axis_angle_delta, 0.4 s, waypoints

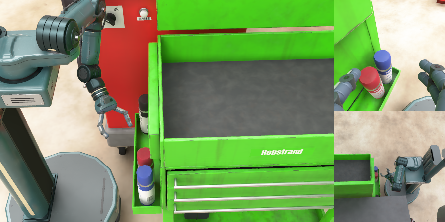R 329 -34 808, 43 -74 -51, -86 -51 0, 78, tips 0 -47 122, 10 46 123, -10 46 123. Camera 487 -829 1856, 1 64 -77, 100 -3 -1

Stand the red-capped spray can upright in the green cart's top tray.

position: 1.1 3.3 -6.9; rotation: 0.22 0.16 0.96 13.1; gripper: 7.9; thumb: 0.0 -0.1 -0.1; index: 0.0 0.0 0.0; middle: 0.0 0.0 0.0
